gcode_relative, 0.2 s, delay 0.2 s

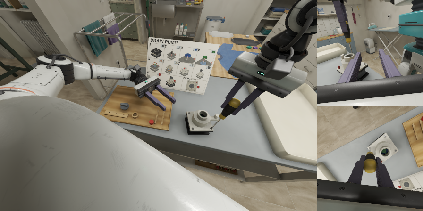R 451 -56 231, 0 0 -100, 27 96 0, 29. L 400 156 164, -26 -96 -5, -96 26 0, 50. Base. Head 32 52. Camera 132 40 526, 52 32 -79, 53 -85 0

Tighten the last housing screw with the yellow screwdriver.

T1 G91 G1 X0.4 Y-0.1 Z-0.1 A-0.1 B0.1 C-0.2 S18.7
